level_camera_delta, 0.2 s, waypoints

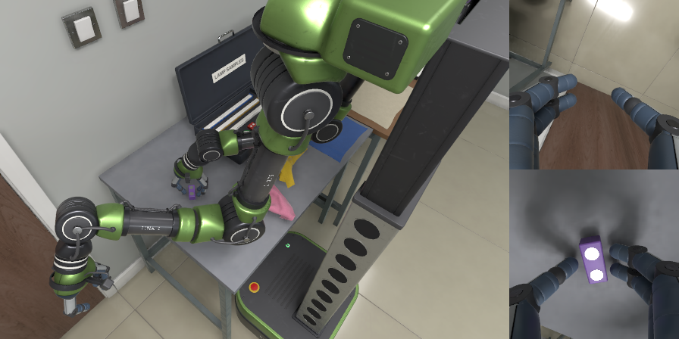R -164 939 669, 0 100 0, 100 0 7, 33, tips 0 -26 145, 12 25 147, -12 24 146. L -332 801 267, 1 100 0, -32 0 -95, 37, tips 0 28 146, 12 -26 147, -12 -26 147. Base. Camera 1761, 4 77 63, 100 -5 0

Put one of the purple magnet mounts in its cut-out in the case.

R500502501500500500501t500500500i500501500m500501500 L500500500500500500501t500501500i500501500m500501500 B500500500
